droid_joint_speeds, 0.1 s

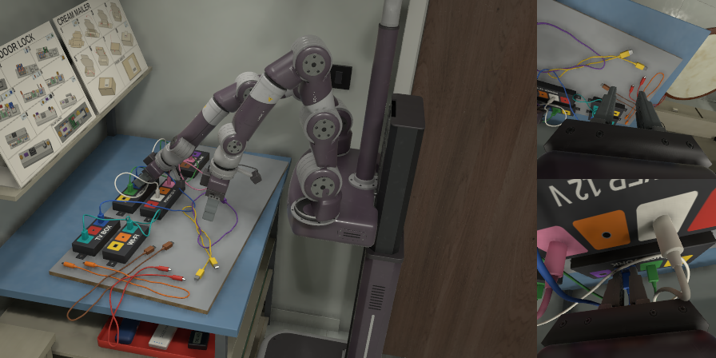R joints -21 42 43 54 -90 19 111, 653 -45 64, 69 -9 -72, 12 99 -1, 15. L joints 17 5 -3 146 8 19 -19, 331 262 204, 24 3 -97, -10 100 0, 36. Torso joints 752. Base. Camera -18 1512 1074, 14 -85 -51, -98 -19 6

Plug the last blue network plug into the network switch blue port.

[0.01, 0.06, -0.15, 0.09, 0.12, -0.01, -0.14, 0.74, 0.00, -0.01, 0.00, 0.01, 0.00, -0.01, 0.00, 0.62, 0.001, 0.000, 0.000, 0.00]
